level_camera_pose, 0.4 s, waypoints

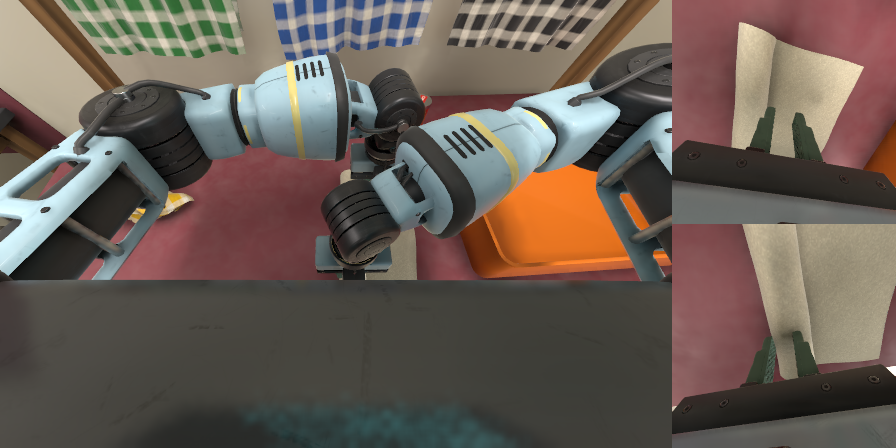R 25 431 115, 0 100 -1, 100 0 1, 24. L 84 415 293, 1 100 0, 100 -1 0, 24. Base. Head 0 63. Camera 1277, 0 89 45, 100 0 0
R506608279500600499600500501024 L521604323501600500600499500024 B500500500 E500500

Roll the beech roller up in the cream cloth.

R512608279500600499600500501024 L515603323501600500600499500024
